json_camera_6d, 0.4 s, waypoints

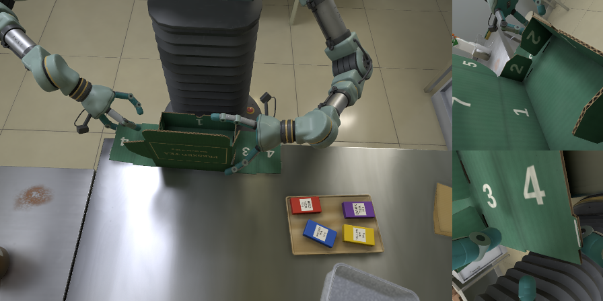R -271 -83 894, 64 45 62, -44 -45 78, 56, tips 0 -36 147, 32 18 146, -31 18 146. L -5 -39 809, -96 5 27, 20 -55 81, 142, tips 0 93 140, 77 -44 142, -82 -50 138. Base. Camera 789, 2 -45 -89
{"right": {"position": [-0.271, -0.083, 0.894], "rotation": [-0.628, 0.773, 0.094, -0.438, -0.451, 0.778], "gripper": 0.056, "thumb": [0.000, -0.036, 0.147], "index": [0.032, 0.018, 0.146], "middle": [-0.031, 0.018, 0.146]}, "left": {"position": [-0.005, -0.039, 0.809], "rotation": [-0.186, -0.833, -0.521, 0.198, -0.551, 0.811], "gripper": 0.142, "thumb": [0.000, 0.093, 0.140], "index": [0.077, -0.044, 0.142], "middle": [-0.082, -0.050, 0.138]}, "base": [0.000, 0.000, 0.000]}

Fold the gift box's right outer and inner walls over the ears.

{"right": {"position": [-0.229, -0.098, 0.858], "rotation": [-0.722, 0.691, -0.019, -0.514, -0.518, 0.684], "gripper": 0.056, "thumb": [0.000, -0.037, 0.147], "index": [0.032, 0.018, 0.146], "middle": [-0.032, 0.018, 0.146]}, "left": {"position": [-0.004, -0.040, 0.809], "rotation": [-0.186, -0.834, -0.519, 0.198, -0.549, 0.812], "gripper": 0.142, "thumb": [0.000, 0.092, 0.140], "index": [0.078, -0.044, 0.142], "middle": [-0.080, -0.046, 0.141]}, "base": [0.000, 0.000, 0.000]}
